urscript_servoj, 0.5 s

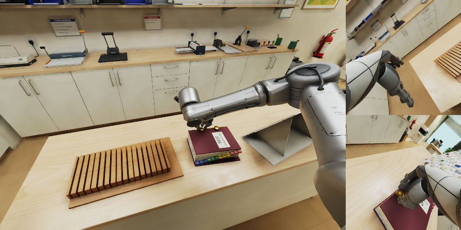R joints 83 57 -95 116 65 -99 148, 628 -267 92, 0 0 -100, 36 -93 0, 19, tips 16 33 133, 27 67 135, 6 69 135, -11 46 60. L joints 0 85 46 128 92 -99 35, 430 500 378, 0 0 -100, -100 -1 0, 104, tips 9 10 133, 25 -112 135, 6 -113 135, -11 -113 131. Torso joints 731. Base. Head -12 38. Camera 140 -16 582, 77 -17 -62, -21 -98 0
servoj([1.4539, 0.9897, -1.6503, 2.0235, 1.1353, -1.7261, 2.5768]) # right
rq_move(207) # right
set_thumb([0.016, 0.033, 0.133]) # right
set_index([0.027, 0.067, 0.135]) # right
set_middle([0.006, 0.069, 0.135]) # right
set_ring([-0.011, 0.046, 0.060]) # right
servoj([-0.0066, 1.4838, 0.7993, 2.2405, 1.6058, -1.7278, 0.6184]) # left
rq_move(0) # left
set_thumb([0.009, 0.010, 0.133]) # left
set_index([0.025, -0.112, 0.135]) # left
set_middle([0.006, -0.113, 0.135]) # left
set_ring([-0.011, -0.113, 0.131]) # left
set_torso([0.731])
set_base([0.000, 0.000, 0.0000])
set_head([-0.2108, 0.6616])

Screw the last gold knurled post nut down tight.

servoj([1.3961, 1.2634, -1.7529, 2.1730, 0.6673, -1.0582, 1.7189]) # right
rq_move(176) # right
set_thumb([0.015, 0.027, 0.134]) # right
set_index([0.026, 0.075, 0.135]) # right
set_middle([0.007, 0.075, 0.135]) # right
set_ring([-0.011, 0.044, 0.071]) # right
servoj([-0.0132, 1.4730, 0.7942, 2.2478, 1.5944, -1.7228, 0.6161]) # left
set_torso([0.736])
set_base([0.000, 0.000, 0.0002])
set_head([-0.2118, 0.6616])
